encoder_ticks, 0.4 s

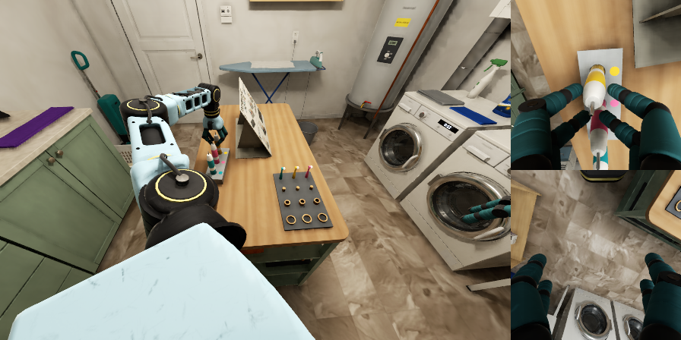R joints 108 12 -96 57 -74 97 135, 565 -71 287, 0 0 -100, 0 100 0, 112, tips 19 -66 131, 19 66 131, -19 66 131, -19 -66 131. L joints 73 98 -85 60 95 -81 104, 275 727 118, -4 3 -100, 79 -62 -5, 28, tips 19 21 131, 19 -23 131, -19 -14 129, -19 12 129. Torso joints 752. Base. Head 59 45. Camera 95 72 594, 36 60 -71, 86 -52 0
3275,2186,953,2697,1205,3157,3585,112,19,-66,131,19,66,131,-19,66,131,-19,-66,131,2878,3162,1080,2736,3132,1124,3235,28,19,21,131,19,-23,131,-19,-14,129,-19,12,129,752,0,0,2048,2717,2565

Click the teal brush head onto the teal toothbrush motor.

3275,2187,953,2699,1205,3157,3586,112,19,-66,131,19,66,131,-19,66,131,-19,-66,131,2887,3168,1105,2743,3115,1093,3234,41,19,29,132,19,-29,131,-19,-28,131,-19,27,131,752,0,0,2048,2717,2565
